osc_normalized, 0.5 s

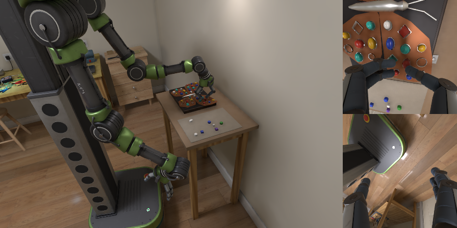R 257 -248 631, -29 8 -95, 73 -63 -28, 126, tips 0 -75 146, 12 74 147, -12 74 147. L 606 202 828, -16 -2 -99, 98 14 -16, 18, tips 0 19 130, 12 -16 130, -12 -17 131. Base. Camera 329 -869 1505, 5 81 -58, 99 -12 -9

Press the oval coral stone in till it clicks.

[0.000, 0.000, 0.000, 0.000, 0.000, 0.000, -1.00, 0.000, 0.000, 0.000, 0.000, 0.000, 0.000, 0.000, 0.000, 0.000, -0.013, -0.002, -0.113, -0.003, 0.008, 0.000, 0.72, 0.000, 0.000, 0.000, 0.000, 0.000, 0.000, 0.000, 0.000, 0.000, 0.000, 0.000, 0.000]
